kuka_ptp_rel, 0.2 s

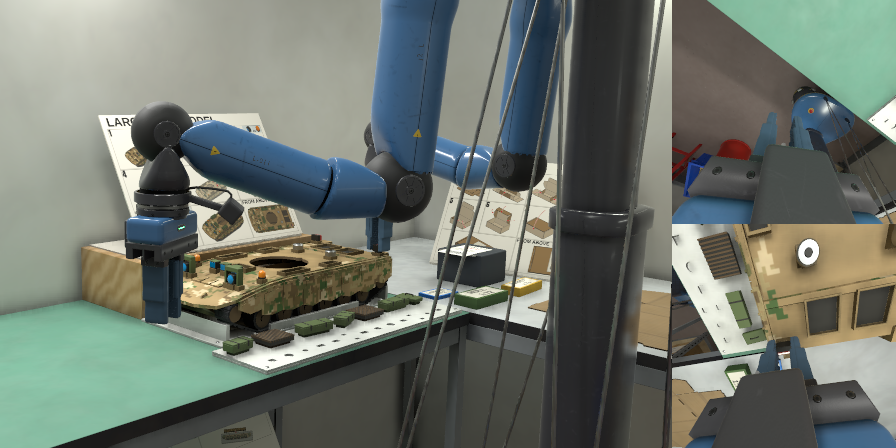R joints 9 -3 105 0 -102 -90, 414 -266 114, 0 1 -100, 99 -14 0, 20. L joints 54 -3 113 0 -109 -38, 276 482 155, 0 0 -100, 28 -96 0, 22. Torso joints 815. Base. Camera -486 1229 444, 55 -82 -16, -83 -56 3

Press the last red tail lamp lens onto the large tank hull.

R: PTP_REL {A1 0.11, A2 0.19, A3 -2.34, A4 0.04, A5 2.04, A6 -0.10}
R: GRIP(0.0)
L: PTP_REL {A1 -0.36, A2 0.03, A3 -0.01, A4 -0.12, A5 -0.03, A6 0.32}
